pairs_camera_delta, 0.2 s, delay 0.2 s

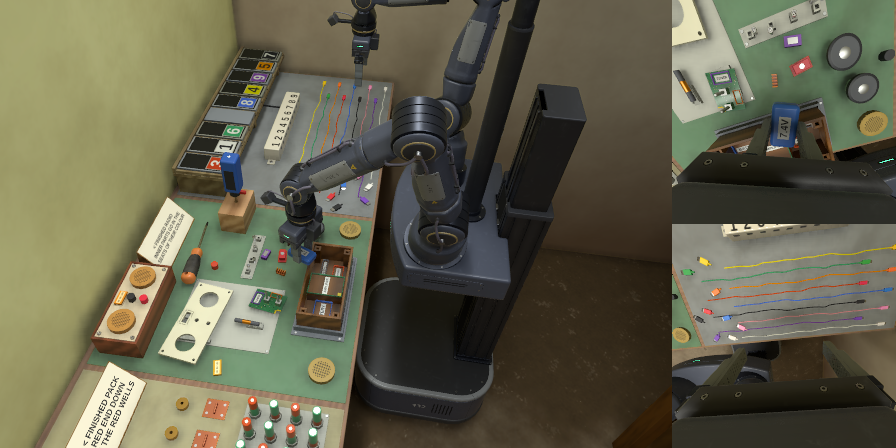R 74 -447 1531, -1 69 72, 17 -71 68, 110. L -81 67 1272, -2 69 73, 53 -61 59, 36. Base. Camera 1890, 2 -69 -72

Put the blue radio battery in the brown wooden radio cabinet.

R: position x=+0 y=+0 z=+0 | L: position x=+13 y=+21 z=-25 rotation rx=-0.6 ry=+12.4 rz=+12.8 grip=-9 | base forward=+0 left=+0 turn_left=+0.0
